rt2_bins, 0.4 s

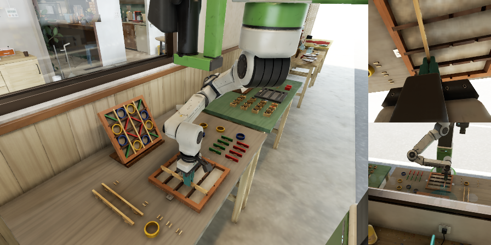R 492 95 42, 0 0 -100, 1 -100 0, 6. Base. Camera 175 571 650, 51 -70 -51, -80 -60 2

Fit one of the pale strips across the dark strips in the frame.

0 128 129 125 128 128 128 254 128 128 128
